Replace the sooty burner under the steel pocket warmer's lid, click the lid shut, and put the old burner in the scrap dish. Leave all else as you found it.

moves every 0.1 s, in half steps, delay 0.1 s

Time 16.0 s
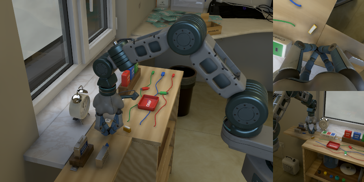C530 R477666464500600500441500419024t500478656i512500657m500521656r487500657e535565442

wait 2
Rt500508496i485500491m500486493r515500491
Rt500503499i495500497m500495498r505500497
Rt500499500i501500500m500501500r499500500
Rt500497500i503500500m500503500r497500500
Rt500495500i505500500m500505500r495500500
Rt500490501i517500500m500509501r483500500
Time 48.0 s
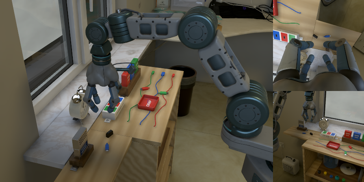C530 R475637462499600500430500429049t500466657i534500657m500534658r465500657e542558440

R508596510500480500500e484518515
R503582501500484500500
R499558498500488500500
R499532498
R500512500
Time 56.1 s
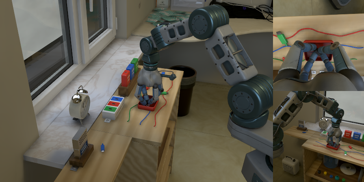C530 R516666518499600500411499455024t500478656i511500651m500522656r483500655e557564471

Rt500504499m500493497r502500499
Rt500501500i499500500m500500499r501500500
Rt500498500i502500500m500502500r498500500
Rt500497500i503500501m500503500r497500500
Ri503500500
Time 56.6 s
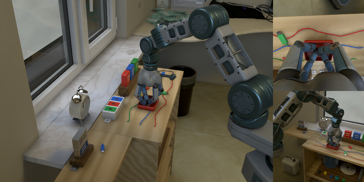C530 R516666518499600500411499455028t500476656i512500651m500524657r482500655e557564471

Rm500501500
Ri507500502m500502500r496500501
Rt500499501i510500505r494500502
R500488500t500498501i511500505m500502501r494500502
R500470500i508500504m500502501r495500502
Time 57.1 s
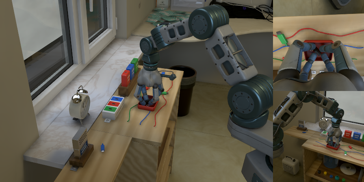C530 R516666518499600500411499455033t500474657i520500654m500526657r476500656e557564471

R500446500t500487500i517500502m500513500r486500501
R500424500t500483500i520500501m500517500r482500500e522476485
R499410498t500485500i517500501m500515500r484500500e524474484
R502410499
R500426500
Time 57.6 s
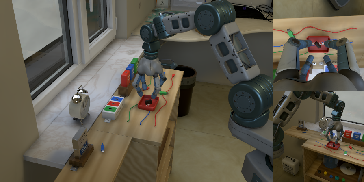C530 R516649518499600500411499455066t500457658i542500657m500542657r458500657e562558467

R500448500
R500470500
R499488498
hold
R500500500
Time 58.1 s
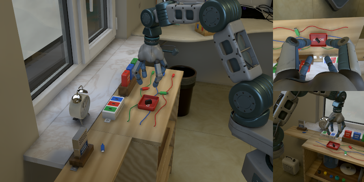C530 R516639518499600500411499455069t500456658i544500658m500544657r456500657e563556466

hold
hold
hold
hold
hold
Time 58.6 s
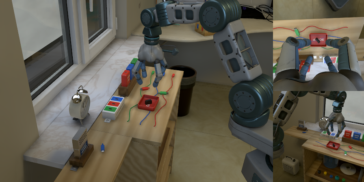C530 R516639518499600500411499455069t500456658i544500658m500544657r456500657e563556466

hold
hold
hold
hold
hold
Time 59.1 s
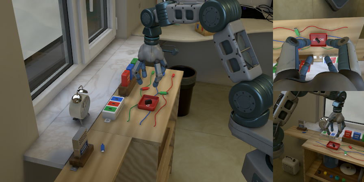C530 R516639518499600500411499455069t500456658i544500658m500544657r456500657e563556466

done
